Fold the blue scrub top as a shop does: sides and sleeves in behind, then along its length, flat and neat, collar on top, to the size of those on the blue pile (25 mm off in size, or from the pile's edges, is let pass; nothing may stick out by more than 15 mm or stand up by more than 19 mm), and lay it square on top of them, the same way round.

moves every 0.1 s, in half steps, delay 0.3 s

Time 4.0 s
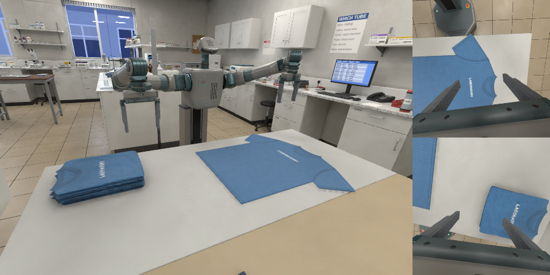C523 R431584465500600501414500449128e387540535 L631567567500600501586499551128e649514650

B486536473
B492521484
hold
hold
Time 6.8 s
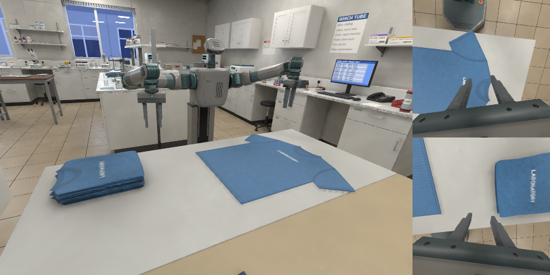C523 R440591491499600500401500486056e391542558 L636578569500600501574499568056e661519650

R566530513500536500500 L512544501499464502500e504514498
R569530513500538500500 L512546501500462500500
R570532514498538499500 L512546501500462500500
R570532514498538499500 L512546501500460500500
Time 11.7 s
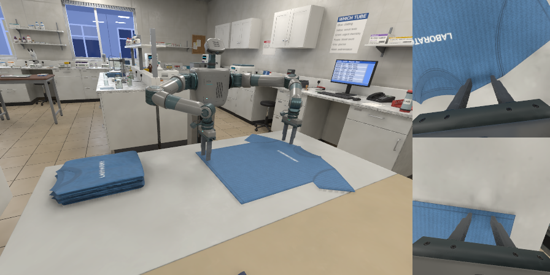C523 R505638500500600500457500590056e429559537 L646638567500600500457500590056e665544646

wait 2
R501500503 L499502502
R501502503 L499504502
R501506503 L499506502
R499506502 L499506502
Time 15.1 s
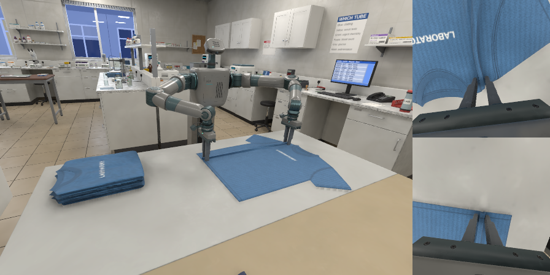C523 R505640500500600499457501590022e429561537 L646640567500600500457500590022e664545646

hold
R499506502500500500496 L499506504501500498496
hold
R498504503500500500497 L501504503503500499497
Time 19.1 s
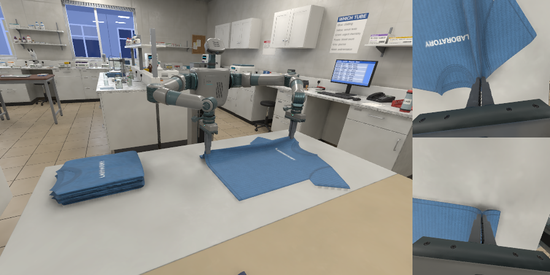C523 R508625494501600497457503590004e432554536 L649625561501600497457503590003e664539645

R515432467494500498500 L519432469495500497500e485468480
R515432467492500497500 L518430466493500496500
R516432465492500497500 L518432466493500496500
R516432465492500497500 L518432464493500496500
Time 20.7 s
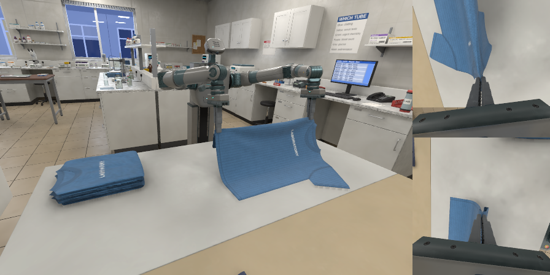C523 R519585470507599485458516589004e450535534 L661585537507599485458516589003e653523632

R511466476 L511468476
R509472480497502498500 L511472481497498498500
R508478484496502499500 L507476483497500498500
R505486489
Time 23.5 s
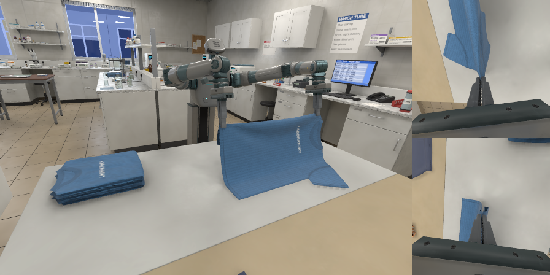C523 R522579463510597478459524588004e453532535 L664579530510597478459524588003e651522630

R491524520491500496500 L491524520491500496500
R490524525491498496500 L487522523491500496500
R488526528491498496500e456514504 L488524525491500496500
R484526530493500496500 L485526529492500497500
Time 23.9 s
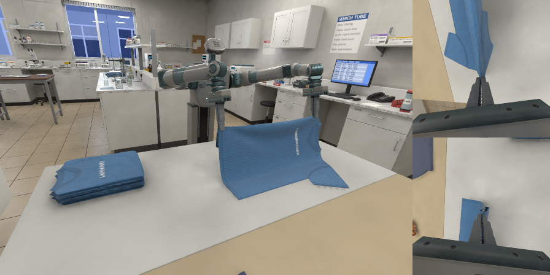C523 R522583465513596474459529587004e446536535 L663583532513596474459529586003e655522636

R484524535493500496500 L485524533492500497500
R481524538493500496500 L481524538492500497500
R480524540492500494500 L479524541491500496500
R478524543492500494500 L480526544491500496500
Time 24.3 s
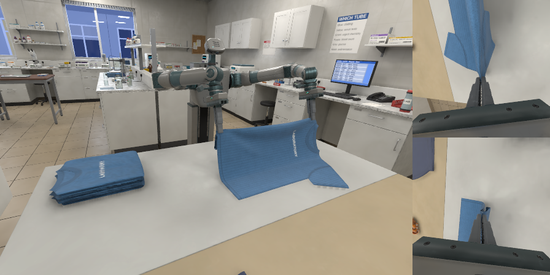C523 R520587469514594470459534585004e440537535 L661587535514594470460534585003e658523641

R477526545492500494500 L479526546491500496500
R477528548492500497500 L477528548492500497500
R477530548492500497500 L477530548492500497500
R479530546492500497500 L477532548492500497500
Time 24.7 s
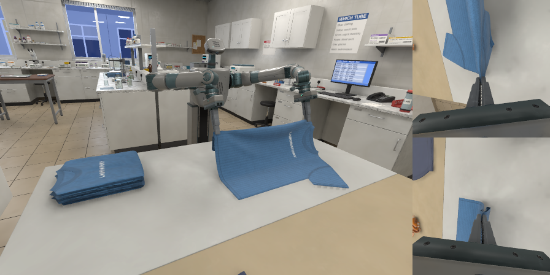C523 R517591475517592465460538583004e431540537 L658591541517592465460539583003e663525649

R477532548495500497500 L477532548
R477534548495500497500 L477532548495500497500e514514533
R476536549 L476534549497500498500e511512530
R476538549497500498500 L476536549497500498500
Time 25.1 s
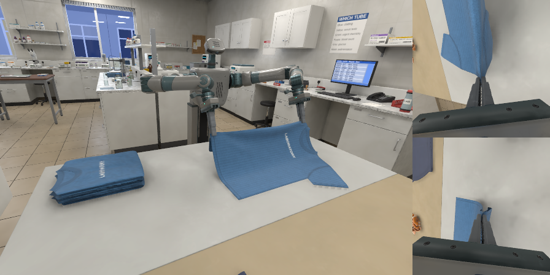C523 R513597483519590461461544581004e420544540 L655597549519590460461544581003e667528659

R476538549 L476538549
R476538549497500498500 L476540549496500499500
R476540549 L476540549
R476540549497500498500 L476540549497500498500
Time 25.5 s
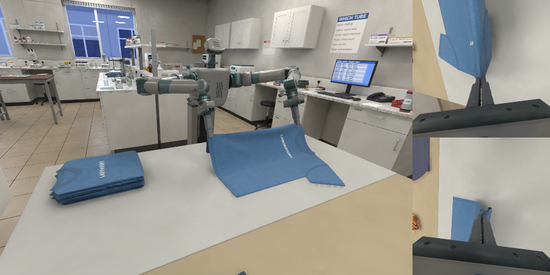C523 R510603491520589459462546580004e414548543 L651603557520589458462546580003e669531664

R476540549 L476540549497500498500
R476540549496500499500 L476540549
R476540549 L476540549497500498500
R477538548496500499500 L476538549e508520524
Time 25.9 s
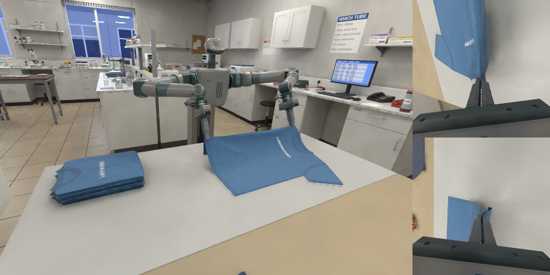C523 R506610498521588457463548580004e408551546 L647610565520588457462548579003e671535669

R476538546e474514516 L477538548e505518521
R476538546 L477538548e505518518
R477538545 L479540546e506522519
R480538544 L480538544e504522515
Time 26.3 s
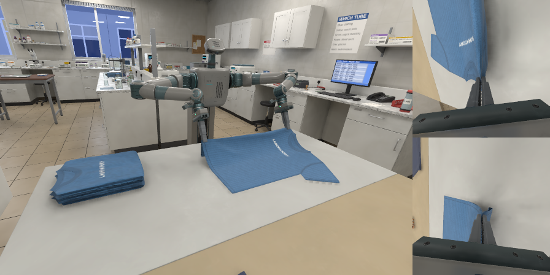C523 R502617506521587455463549578004e403555548 L644617572521587455463550578003e673538674

R480538544 L480538544e504522515
R480536544 L481536543
R479534541 L479534541
R480532540 L480534540
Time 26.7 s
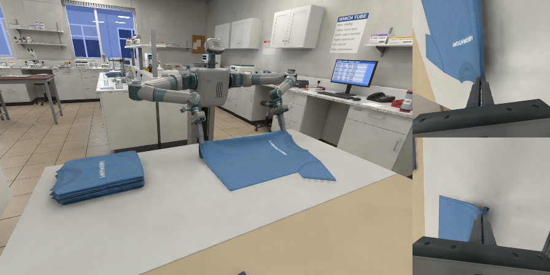C523 R499623513521587455463550578004e400557551 L640623580521587455463550578003e673542677

R481532538 L481532538
R482530536 L482530536
R485528533 L485526533
R486524531 L485524533
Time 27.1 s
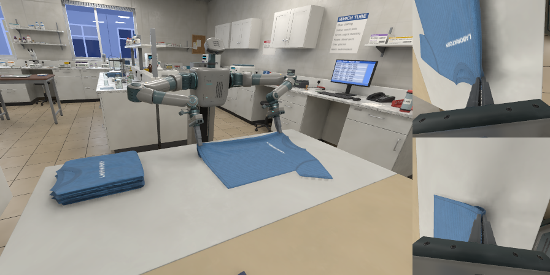C523 R496629520521587455463550578004e397559553 L637629586521587455463550578003e674546680

R485522529 L487522530
R486518527 L488520528
R488518525 L488518525
R490516522 L490514522
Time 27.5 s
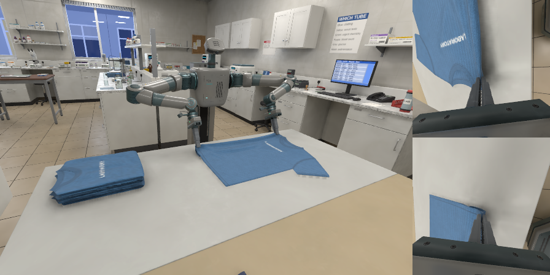C523 R493634525521587455463550578004e395562555 L635634591521587455463550578003e674549682

R492510516 L492510516
hold
hold
hold
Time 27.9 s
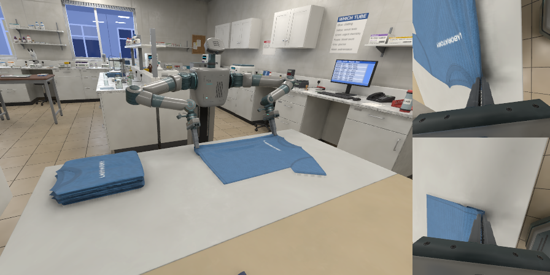C523 R492637529521587455463550578004e394563556 L633637595521587455463550578003e674551683

hold
hold
hold
R500500500
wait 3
R502492497e502500497 L502492497e499490497
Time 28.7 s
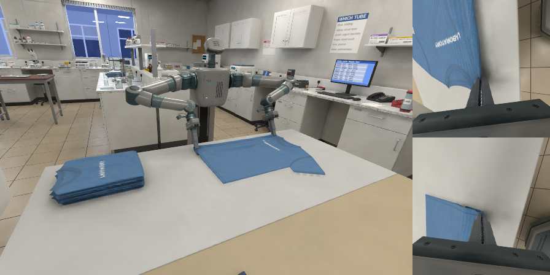C523 R491637529521587455463550578004e394564556 L633638596521587455463550578003e674551683

R506484492e504492493 L504484491e499486494
R508476484 L508474484e500480493
R510468478 L510468478
R514462473 L514462473498500499500
R515458467 L516460470
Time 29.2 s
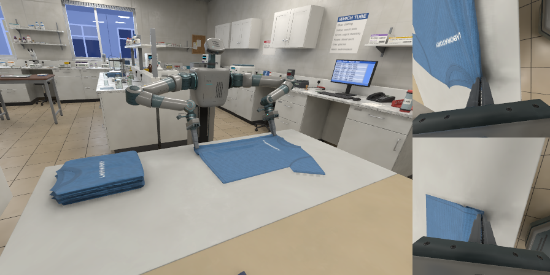C523 R492636528521587455463550578004e394563555 L633636595521587455463550578003e674549683

R518456464498500499500 L518456464
R520454460 L520454460
R521452459 L522452457
R522452457 L523452455
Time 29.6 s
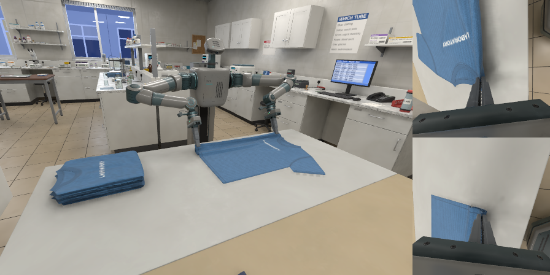C523 R494631523521587455463549579004e396560554 L635631590521587455463550578003e674546681

R521452454 L521454454e496470478
R521456454 L521456454e495470475
R521458454 L521458454498500499500
R520462456 L520460456
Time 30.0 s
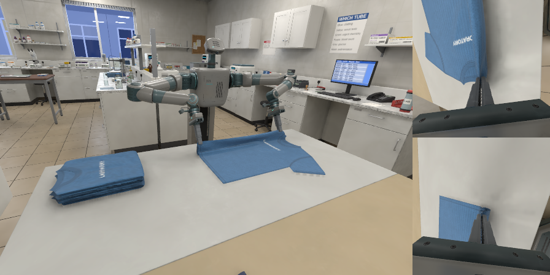C523 R497624517522587455463550578004e398557552 L638624584521587455463550578003e674543679

R521466459 L520466460
R518470464 L518470464
R516474470 L515474471
R510480475 L511480476
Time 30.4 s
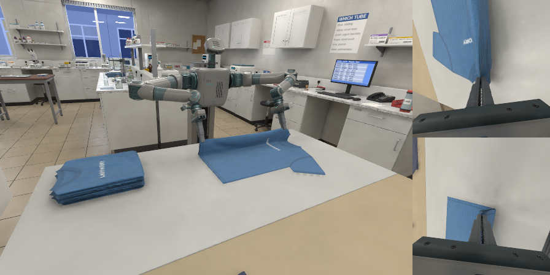C523 R501617509521587455463550578004e403554549 L642617575521587455463550578003e673538675

R506486485 L507486486
hold
hold
hold
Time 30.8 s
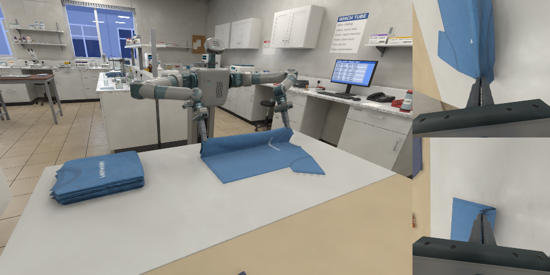C523 R504613503521587455463550578004e405553547 L645613570521586455463550578003e672537673

hold
hold
hold
hold
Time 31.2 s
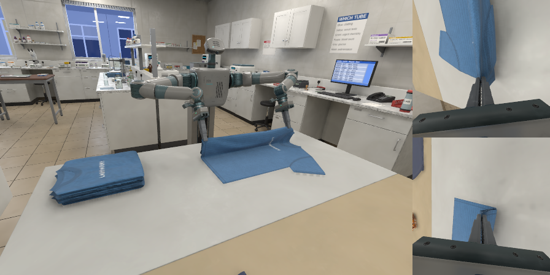C523 R504613503522587455463550578004e405553547 L645613569522586454463550578003e672536672

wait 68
R499504504 L498504503
R498512506 L498512506500500500500
R496518509 L496518509
R494522513e496506502 L494522513
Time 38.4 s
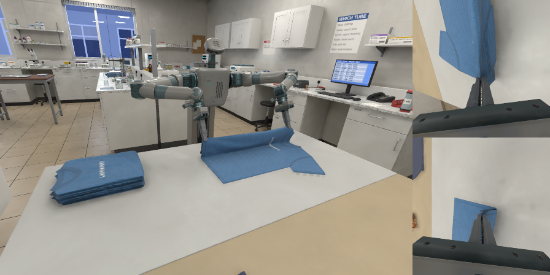C523 R504613503522587455463550578004e405553547 L645613570522586454463550578003e672537672

R490522518e492504504 L490522518
R489522524 L490522522
R485520529 L488520528500500500500
R485516533 L485518533502500501500
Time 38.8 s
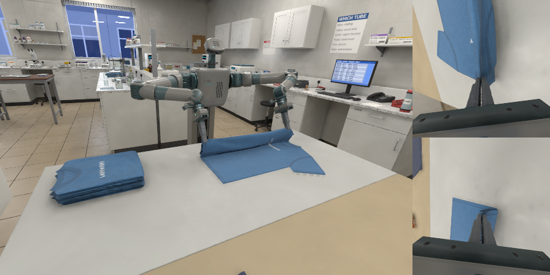C523 R503617504522587455463550578004e405554548 L644616571521586455463550578003e672538673

R482512536502500501500 L482514536
R481508538 L480510540503500502500
R480508540503500502500 L479508541503500502500e502500516
R479508541 L481506543503500502500
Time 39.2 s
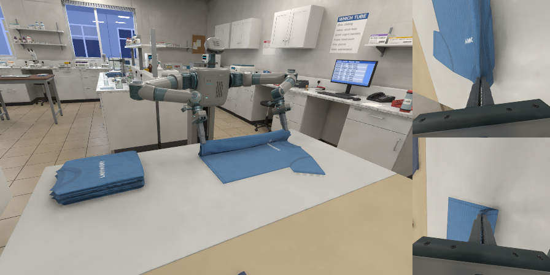C523 R501620509522587455463550578004e402555549 L642620576521587455463550578003e673540675

R479508541506502502500 L481506543503500502500
R479508541506500502500 L479508541506500502500
R482512541506500502500 L480512540506500502500
R483516539505500503500 L480516540506500502500
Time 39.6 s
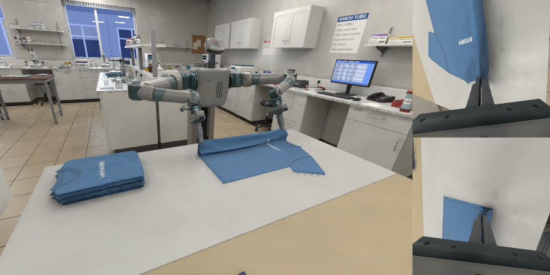C523 R498621516521588456463548579004e399556551 L639621582520588456462548579003e673540679

R481518538505500503500e491502506 L483520539505500503500
R482520536505500503500e492498504 L481522538505500503500
R481522535505500503500 L482522536505500503500
R484524535506500502500 L484524535506500502500
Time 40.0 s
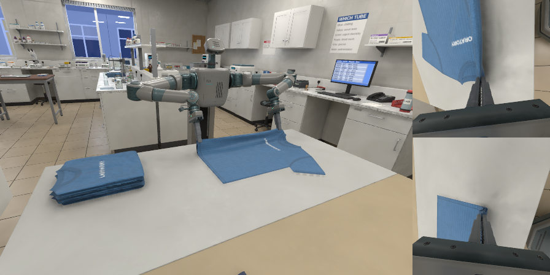C523 R495624522519589459462545581004e397557552 L636624588519589459462545581003e674542681

R485524533506500502500 L486522531506500502500
R484524530 L487524530
R485524529503500502500 L485524529503500502500
R485524529503500502500 L485526529503500502500e502504504
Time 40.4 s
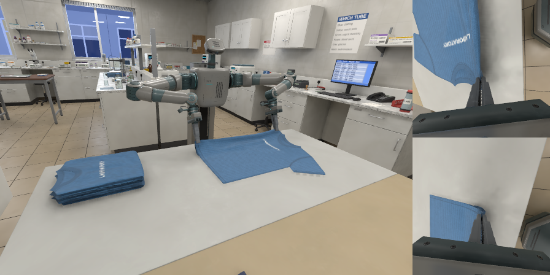C523 R492628527518591462461542582004e396557554 L634628594518591462461542582003e674544682

R488524525503500502500 L486524527503500502500e500506500
R489524524503500502500 L489524524503500502500
R490524522503500502500 L490522522
R491522520 L491522520503500502500
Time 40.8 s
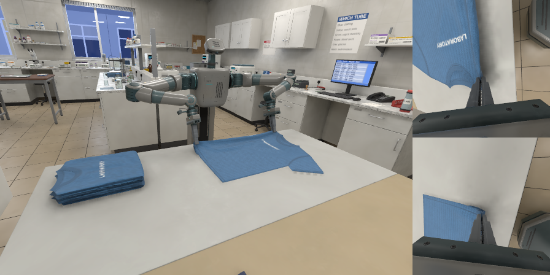C523 R490632532517592464461540583004e394559555 L631632598517592464461540583003e674545683

R492518516 L492520519
R493516514502500501500 L494516513
L496510509
hold
